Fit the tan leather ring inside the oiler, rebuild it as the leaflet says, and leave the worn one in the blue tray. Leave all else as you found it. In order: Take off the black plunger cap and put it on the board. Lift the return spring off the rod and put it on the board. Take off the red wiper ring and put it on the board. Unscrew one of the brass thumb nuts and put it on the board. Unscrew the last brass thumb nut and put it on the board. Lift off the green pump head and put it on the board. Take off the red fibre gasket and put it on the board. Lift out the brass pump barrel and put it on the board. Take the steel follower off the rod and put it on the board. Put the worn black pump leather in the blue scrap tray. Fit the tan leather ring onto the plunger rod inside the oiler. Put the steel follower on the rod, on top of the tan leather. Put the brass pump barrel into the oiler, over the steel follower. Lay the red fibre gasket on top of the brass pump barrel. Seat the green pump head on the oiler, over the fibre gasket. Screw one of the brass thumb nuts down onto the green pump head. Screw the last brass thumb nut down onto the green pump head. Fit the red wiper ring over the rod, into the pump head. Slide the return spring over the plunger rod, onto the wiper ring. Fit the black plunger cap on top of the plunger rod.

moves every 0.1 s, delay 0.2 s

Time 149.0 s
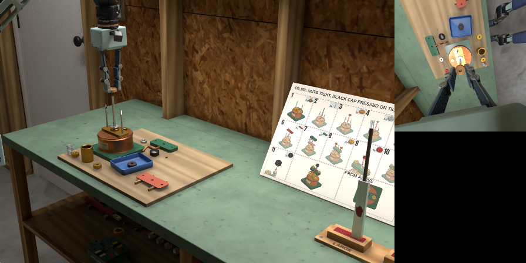C521 R435602623500600500430500429027e419501542

hold
R500507500
R500514500
R500521500
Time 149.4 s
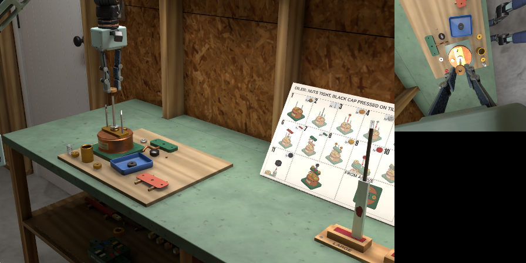C521 R435602623500600500430500429027e419501542

R500526500
R500533500
R500539500
R499540501
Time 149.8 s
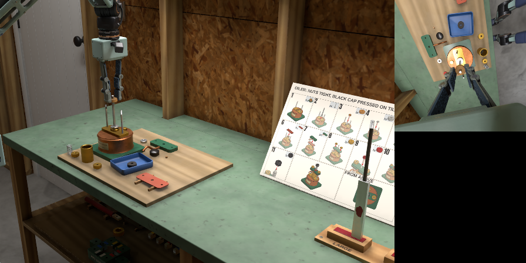C521 R435612623500600500430500429027e421504544

R499537500
R500528500
R500517500
R500508500
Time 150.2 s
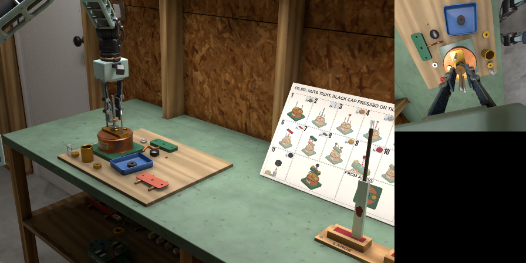C521 R434628623500600500430500429027e424511549

R500502500
hold
hold
R500500500500500500510
hold
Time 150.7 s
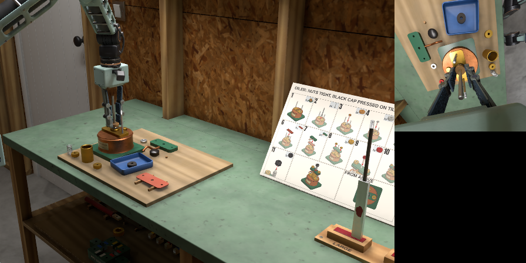C521 R434631623500600500430500429027e425513550

hold
hold
hold
hold
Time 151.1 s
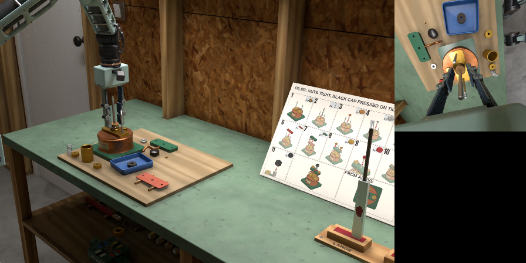C521 R434632623500600500430500429037e425513550

R500488500
R500474500e497489490
R500459500
R501452499
R501451500
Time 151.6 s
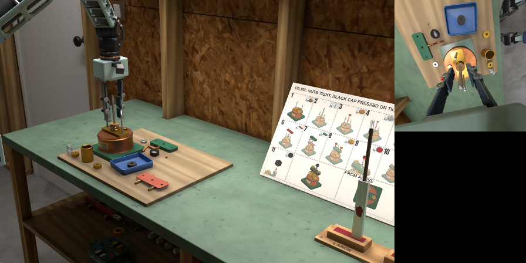C521 R434624623500600500430500429037e424510548

R501455501
R506467506
R514480512
R523498521
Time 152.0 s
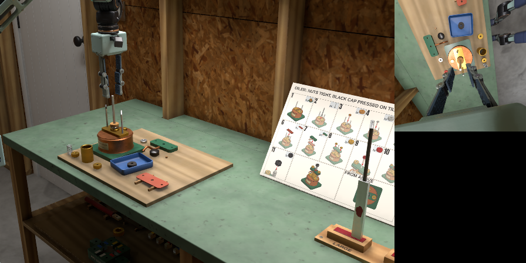C521 R435604623500600501430501429037e419502543

R530512527
R529525526
R525534523e514538524
R519540518
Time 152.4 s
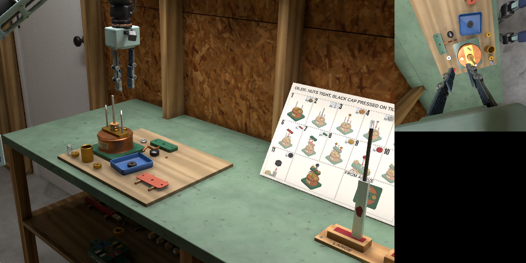C521 R445604632500600500430500429037e422508549

R515544514
R512547511
R509548508
R506546505
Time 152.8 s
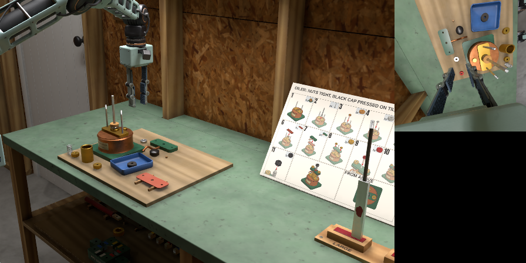C521 R453622639499600499430499429037e427524559

R503544503
R502536502
R501523501501500500500
R500511500
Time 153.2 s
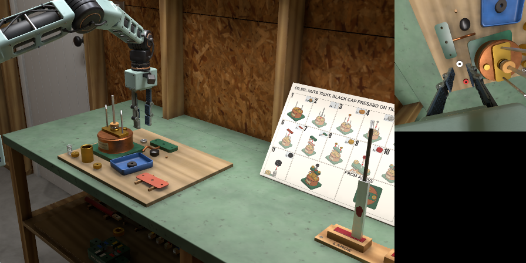C521 R455641641500600499430499428037e429537564

hold
R500500500
hold
R500501500
R500510500
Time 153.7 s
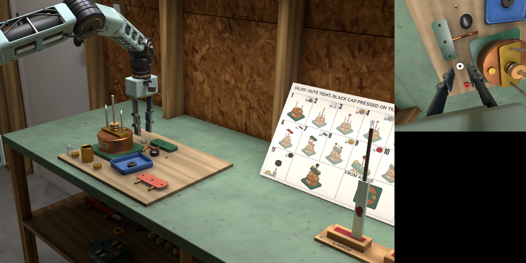C521 R456645641500600500430500428037e429540565

R500519500
R500521501
R500515500
R500507500
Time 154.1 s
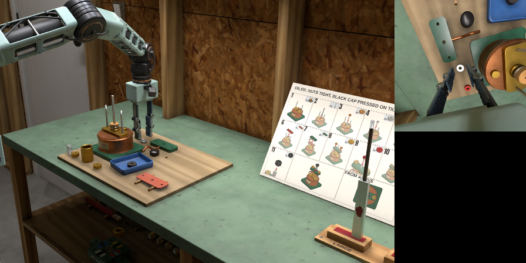C521 R456651641500600500430500428037e429543566

R500502500
hold
hold
R500500500500500500463
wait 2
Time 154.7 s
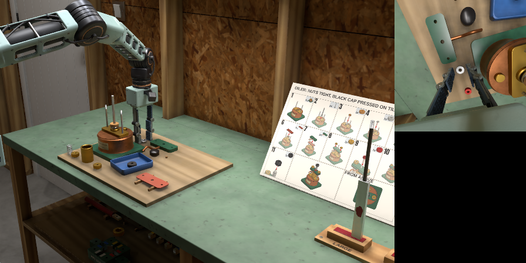C521 R456654641500600500430500428037e429545567

hold
hold
hold
R500494500e502498497
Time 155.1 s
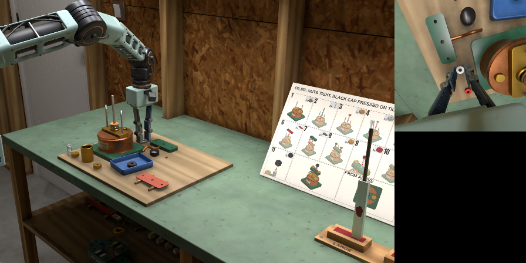C521 R455654641500600500430500428022e429545567

R500482500e502491495
R500468499
R498456498
R496448497
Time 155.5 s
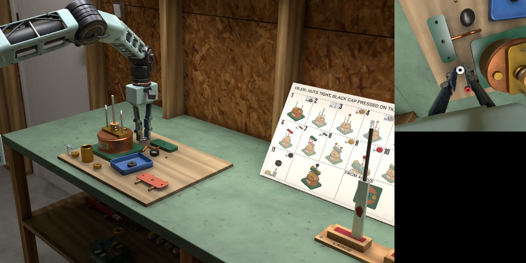C521 R456650641500600500430500428022e430543565

R494446494
R492448492
R488448490
R484451486e493467481
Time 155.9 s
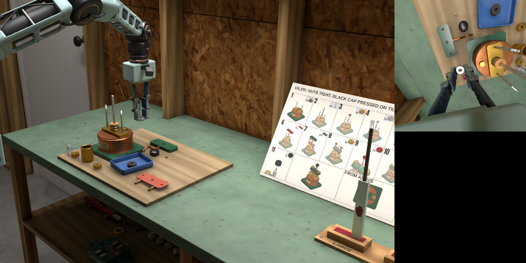C521 R454630640500600501430501428022e428530561

R480455482e491466477
R475462477e488464475
R469471473e486464473
R470484474e488472477
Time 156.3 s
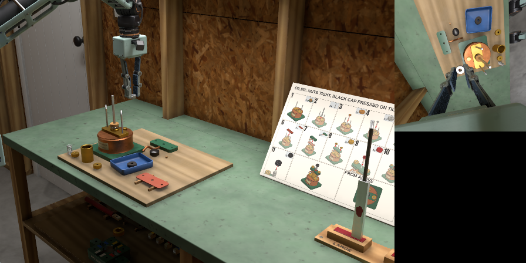C521 R447608634500600501430501429022e424514552

R478498480e492484485
R487506489e497494493
Re500499498
hold
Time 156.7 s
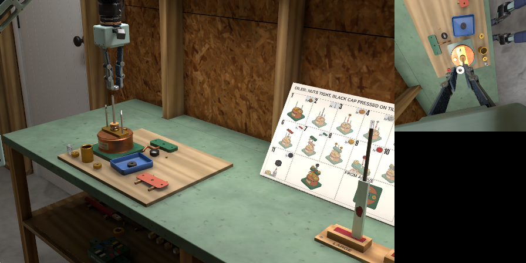C521 R436600624500600501430501429022e419501542

hold
R500506500
R500513500
R500519500
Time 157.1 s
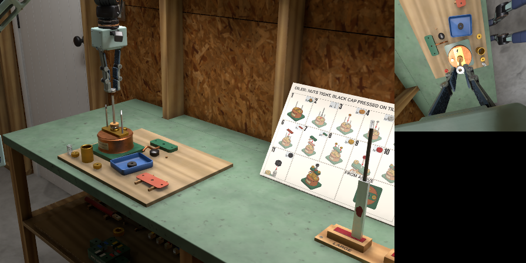C521 R434602623499600500430500429022e419501542

R500523500500500499500
R500530500
R500535500
R500537500
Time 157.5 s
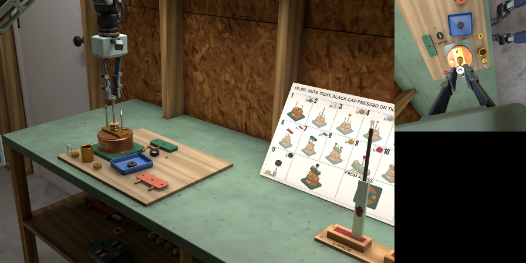C521 R434609623500600500430500429022e420503544

R500534500
R500524500e508513505
R499516500e506509503
R500507500
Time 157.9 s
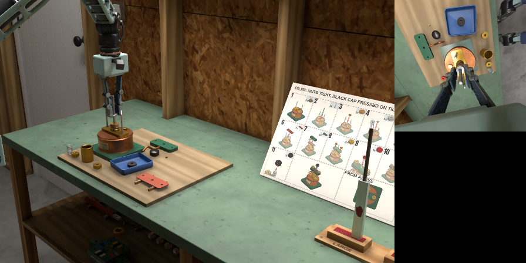C521 R435624623500600500430500429022e424509548

hold
hold
hold
R500500500500500500526
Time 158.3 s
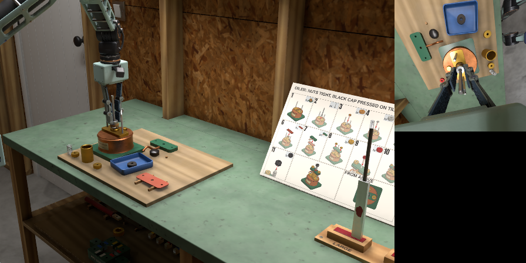C521 R434629623500600500430500429022e425512549

hold
hold
hold
hold
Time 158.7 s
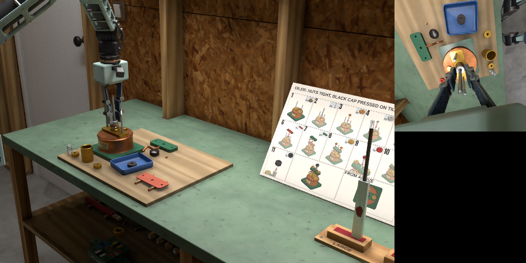C521 R434629623500600500430500429030e425512549

hold
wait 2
R500490500
R500477500
R500463500
